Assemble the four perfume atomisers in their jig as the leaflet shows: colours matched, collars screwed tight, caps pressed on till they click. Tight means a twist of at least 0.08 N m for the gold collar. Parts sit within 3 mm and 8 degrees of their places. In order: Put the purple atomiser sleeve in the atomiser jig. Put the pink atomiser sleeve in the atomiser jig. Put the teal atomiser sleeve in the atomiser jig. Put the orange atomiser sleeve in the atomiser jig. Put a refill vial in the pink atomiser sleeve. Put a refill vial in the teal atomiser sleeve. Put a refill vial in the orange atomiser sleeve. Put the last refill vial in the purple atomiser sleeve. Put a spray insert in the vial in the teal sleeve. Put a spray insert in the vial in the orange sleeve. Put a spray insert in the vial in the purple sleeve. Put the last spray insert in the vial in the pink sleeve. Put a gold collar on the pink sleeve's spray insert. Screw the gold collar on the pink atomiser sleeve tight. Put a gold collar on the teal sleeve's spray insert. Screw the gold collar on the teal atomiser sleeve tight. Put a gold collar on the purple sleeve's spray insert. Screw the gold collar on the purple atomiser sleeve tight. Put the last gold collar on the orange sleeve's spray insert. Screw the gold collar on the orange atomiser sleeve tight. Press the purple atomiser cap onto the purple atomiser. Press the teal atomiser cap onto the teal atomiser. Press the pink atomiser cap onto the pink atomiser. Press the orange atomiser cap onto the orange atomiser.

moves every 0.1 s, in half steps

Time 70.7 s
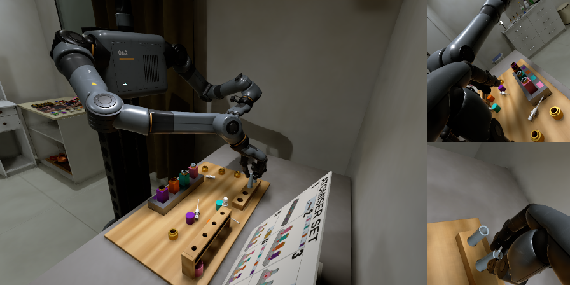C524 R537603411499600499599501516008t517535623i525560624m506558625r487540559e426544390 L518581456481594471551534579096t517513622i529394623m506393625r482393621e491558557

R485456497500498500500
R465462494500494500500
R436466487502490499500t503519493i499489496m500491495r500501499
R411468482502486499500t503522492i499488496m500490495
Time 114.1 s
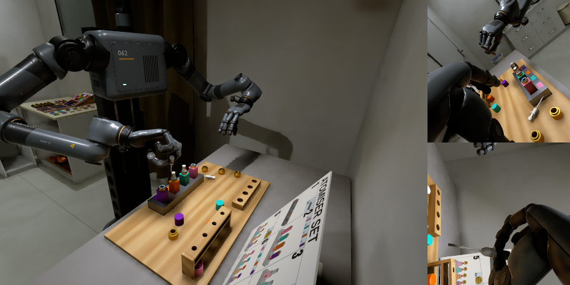C524 R473578383566558453575454548000t517533607i525556608m506544564r487542557e338547391 L517581456481594471551534579096t517513622i529394623m506393625r482393621e491558557

R480500497484494491500e490616658
R481496499483492489500e506582638
R484492504482492487500e513552604
R487492505483492489500e513534582
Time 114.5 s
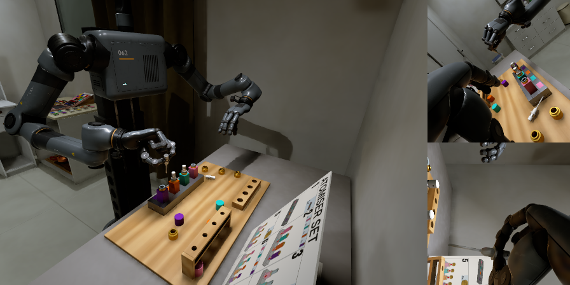C524 R469576383573546450568456558000t517533607i525556608m506544564r487542557e338566421 L518581456481594471551534579096t517513622i529394623m506393625r482393621e491558557

R481500508474488485500e520530591
R471514514463482477500
R469528514465484478500
R479540511479492486500
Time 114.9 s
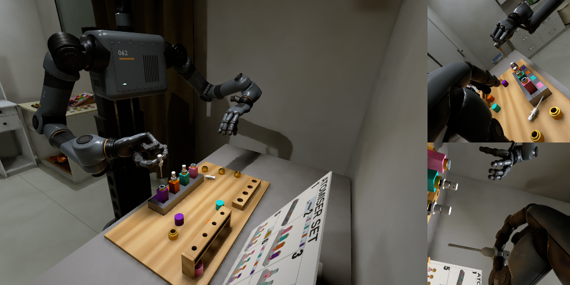C524 R464579386584523450555462575000t517533607i525556608m506544564r487542557e343572441 L518581456481594471551534579096t517513622i529394623m506393625r482393621e491558557

R491536505490496494500
R498518501
R500504500500500500500
hold
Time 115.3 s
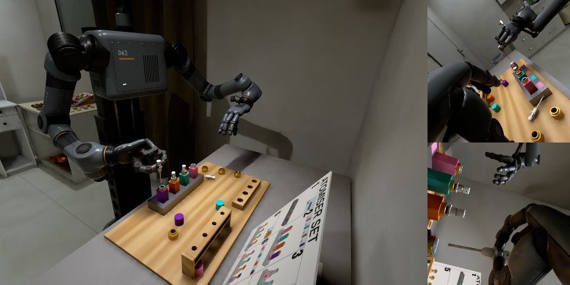C524 R464583386584521451553463576000t517533607i525556608m506544564r487542557e344572445 L518581456481594471551534579096t517513622i529394623m506393625r482393621e491558557

hold
hold
R504504498494500501500
R506510499490500503500
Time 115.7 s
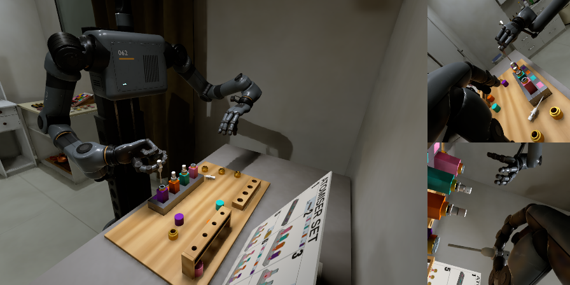C524 R464583386584520450554466577000t517533607i525556608m506544564r487542557e345572445 L518581456481594471551534579096t517513622i529394623m506393625r482393621e491558557

R504514500494500501500
R502516499
R500524500
R500536500
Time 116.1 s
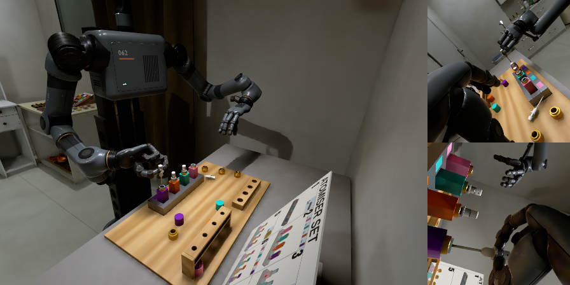C524 R464588386584519450554467578000t517533607i525556608m506544564r487542557e346573445 L518581456481594471551534579096t517513622i529394623m506393625r482393621e491558557

R500546500
R500550500
R500546500e502502492
R500538500e498502488
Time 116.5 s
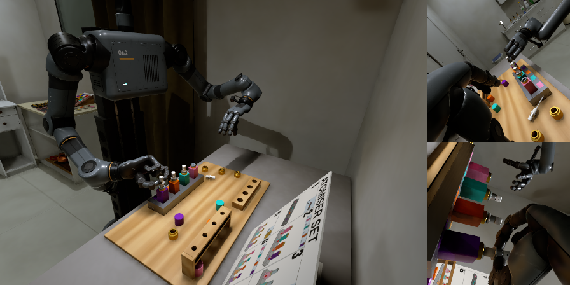C524 R465598386584519450554467578000t517533607i525556608m506544564r487542557e348574445 L518581456481594471551534579096t517513622i529394623m506393625r482393621e491558557

R500524500e502502495
hold
hold
hold
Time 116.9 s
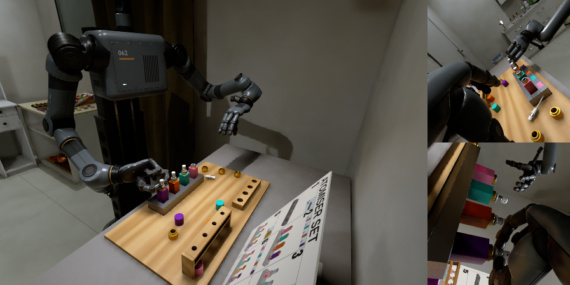C524 R465600386584519450554467578000t517533607i525556608m506544564r487542557e349574445 L518581456481594471551534579096t517513622i529394623m506393625r482393621e491558557

Rt501503499i500497499
Rt500500501i500499500
Rt500499500i500501500
Rt500498500i500502500
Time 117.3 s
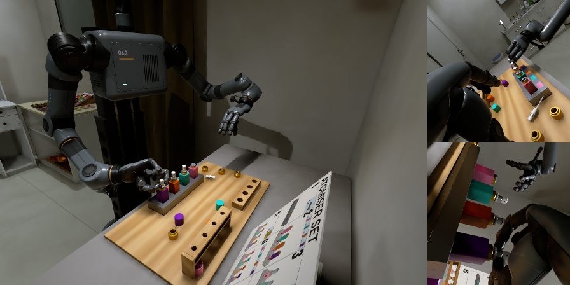C524 R465600386584519450554467578002t517532608i525557609m506544564r487542557e349574445 L518581456481594471551534579096t517513622i529394623m506393625r482393621e491558557

Rt500498499i500503499
Rt500497500i500503500
Rt500496500i500505500m500499504r500499504
Rt500498500m500500506r500499505
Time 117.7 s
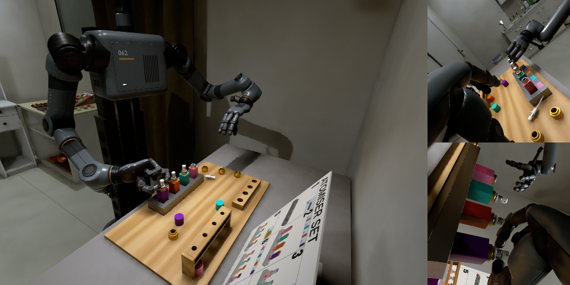C524 R465600386584519450554467578008t517528607i525562609m506543566r487541559e349574445 L518581456481594471551534579096t517513622i529394623m506393625r482393621e491558557

Ri500503500m500500506r500499505
Rm500500506r500499506
Rt501500500m500500505
hold
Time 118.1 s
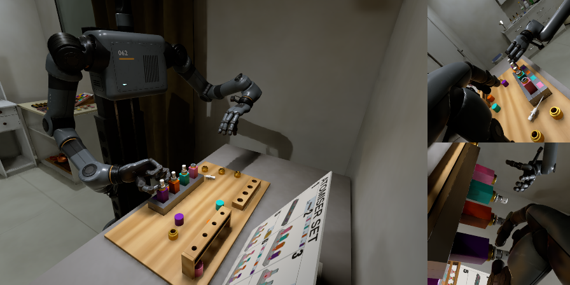C524 R465600386584519450554467578009t517528607i525564609m506543574r487540566e349574445 L518581456481594471551534579096t517513622i529394623m506393625r482393621e491558557

R500488500
R500470500m500500501r500500501
R498452501
R498434501
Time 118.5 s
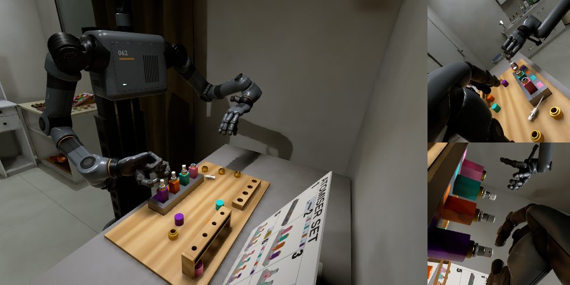C524 R464592386584519450554467578009t518528607i525564609m506544575r487540567e346573444 L518581456481594471551534579096t517513622i529394623m506393625r482393621e491558557

R500426500
R500424500
R500430500
R500440500
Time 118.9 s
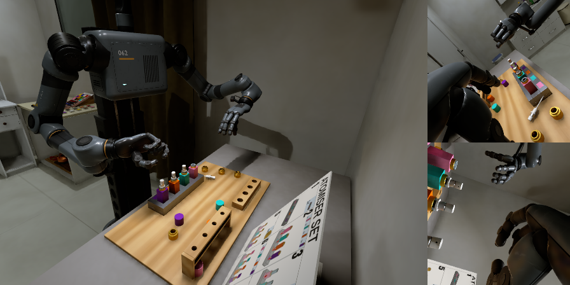C524 R464576386584519450554467578009t518528607i525564609m506544575r487540567e341570439 L518581456481594471551534579096t517513622i529394623m506393625r482393621e491558557

R500458500
R500482500
R500496500
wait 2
R499500498
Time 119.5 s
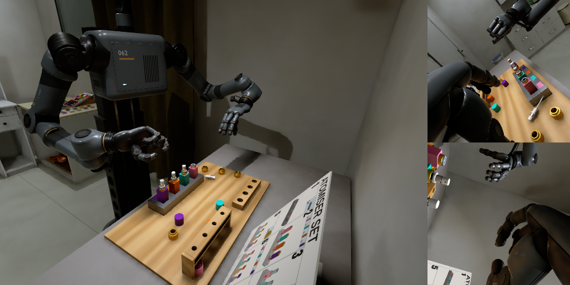C524 R464572386584519450554467578009t518528607i525564609m506544575r487540567e339569437 L518581456481594471551534579096t517513622i529394623m506393625r482393621e491558557

R501498493500502500500
R500494484501506497500
R501490472503510494500e505504497
R500486459505512493500e504502486
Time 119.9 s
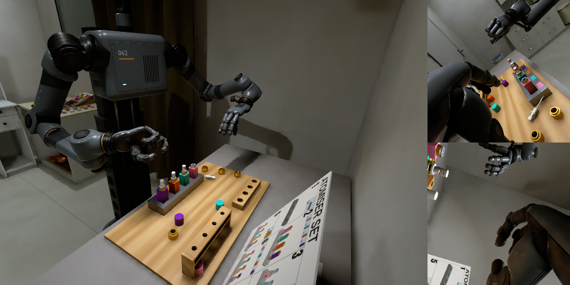C524 R464571384583518447556466576009t518528607i525564609m506544575r487540567e340570437 L518581456481594471551534579096t517513622i529394623m506393625r482393621e491558557

R498484446508516493500e504502482
R496482434510520493500e506502481
R495482423511524492500e507502476
R493486415514528492500e508502473
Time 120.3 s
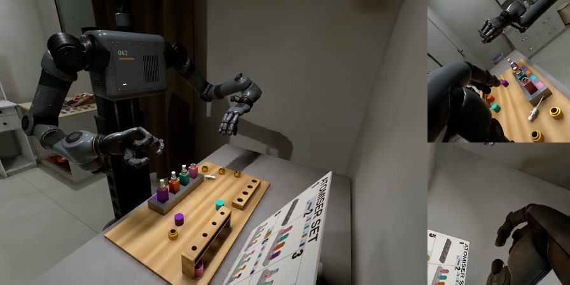C524 R464567368575517436564457564009t518528607i525564609m506544575r487540567e341570431 L518580456481594471551534579096t517513622i529394623m506393625r482393621e491558557

R490490410517530493500e510502472
R486498403519530497500e511502469
R484506399522532499500e514500467
R484514399526532502500e515500465
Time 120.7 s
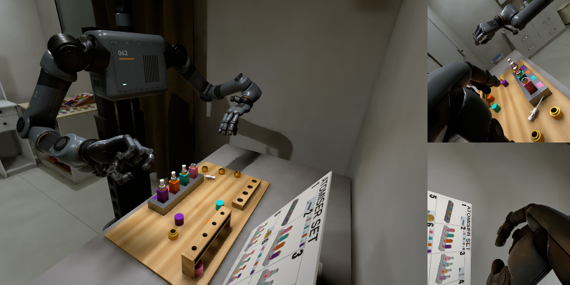C524 R461567349562524426573448545009t518528607i525564609m506544575r487540567e343570424 L518581456481594471551534579096t517513622i529394623m506393625r482393621e491558557

R482526405531530506500e516498462
R484536411534526509500e516498459
R487544423536522512500e516496459
R492552439539516517500e518494458
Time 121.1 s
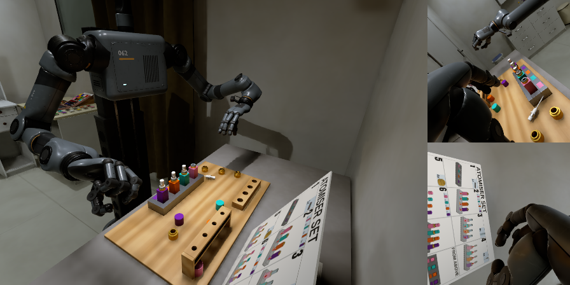C524 R457574329545544423582444516009t518528607i525564609m506544575r487540567e346569414 L518581456481594471551534579096t517513622i529394623m506393625r482393621e491558557

R495554453543512520500e520492457
R503552471544504522500e522490456
R509548491545496521500e521486455
R512542509545486521500e519484455
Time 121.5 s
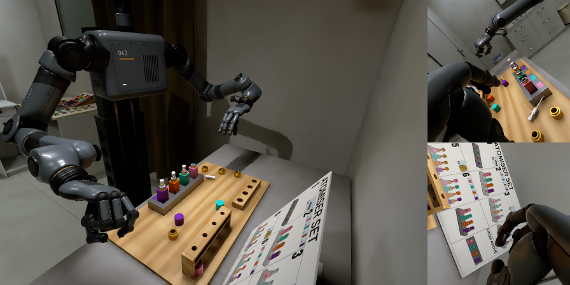C524 R456588321531575442590458494009t518528607i525564609m506544575r487540567e351567405 L518580456481594471551534579096t517513622i529394623m506393625r482393621e491558557

R516532525543480520500e519482455
R519518540541472516500e520480457
R517506552540466515500e518478458
R511496558536462512500e515476460
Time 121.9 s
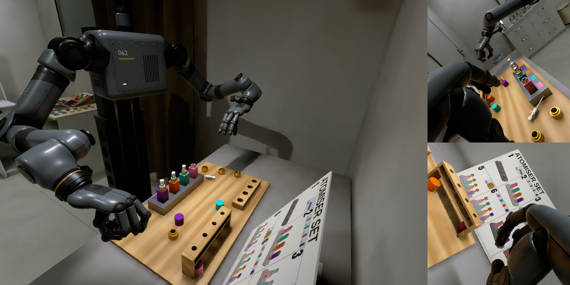C524 R459594330528593475596471501009t518528607i525564609m506544575r487540567e355563396 L518581456481594471551534579096t517513622i529394623m506393625r482393621e491558557

R501490556532458512500e513474461
R485488552526456511500e507472462
R468488542521452509500e499468464
R452488528515452508500e496464468
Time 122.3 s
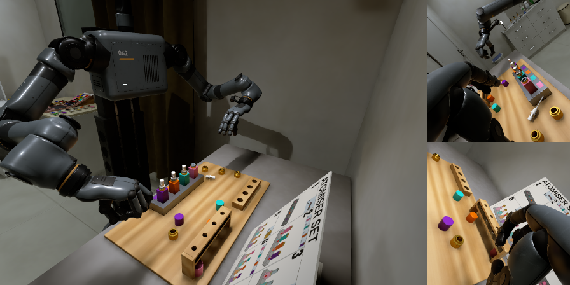C524 R456592342524597502593477528009t518528607i525564609m506544575r487540567e356557388 L518581456481594471551534579096t517513622i529394623m506393625r482393621e491558557

R443484520512454505500e491462471
R439482513510458501500e488464474
R443480508508462498500e490468478
R448476505507466496500e491468480
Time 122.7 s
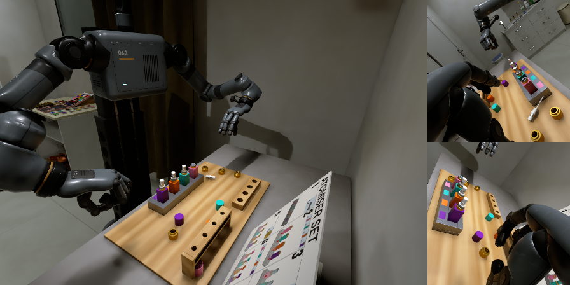C524 R443588346520597516580475555009t518528607i525564609m506544575r487540567e353550383 L518581456481594471551534579096t517513622i529394623m506393625r482393621e491558557

R455476502506470494500e493470483
R464478501505476493500e495476487
R473482501503482494500e495482491
R479486500503488496500e496488493
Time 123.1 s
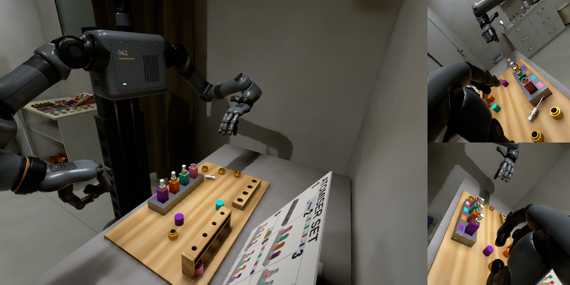C524 R435583347521595523566469568009t518528607i525564609m506544575r487540567e351544380 L518581456481594471551534579096t517513622i529394623m506393625r482393621e491558557

R488492500503494496500e499492494
R496496500502496499500e501498497
R500500500e502500499
hold
